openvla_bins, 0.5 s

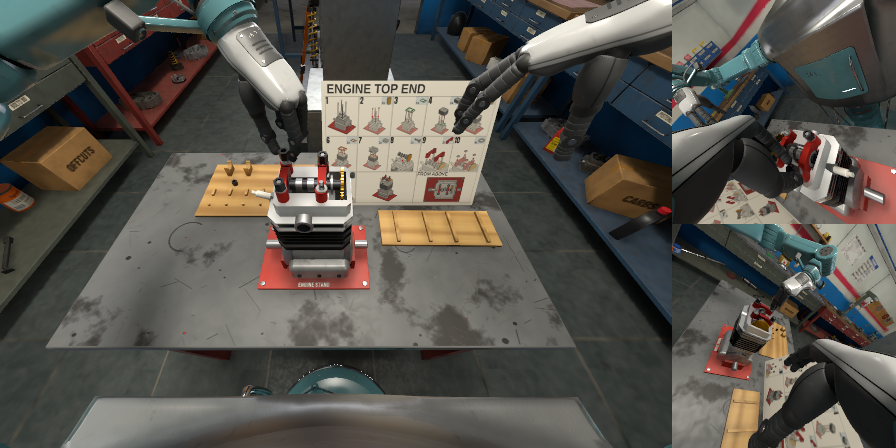R 217 -109 280, 0 58 82, -86 -41 29, 96, tips 16 -12 123, 21 105 124, 4 106 126. L -75 -110 331, 0 58 82, -84 -45 31, 9, tips 18 -29 125, 17 -60 125, 6 -45 63. Base. Head 0 55. Camera 495, 0 -57 -82

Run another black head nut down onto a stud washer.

128 128 128 128 128 128 254 128 128 128 128 128 128 128 128 128 127 116 136 128 104 93 26 126 127 128 127 126 128 128 129 134 128 128 128 128 128
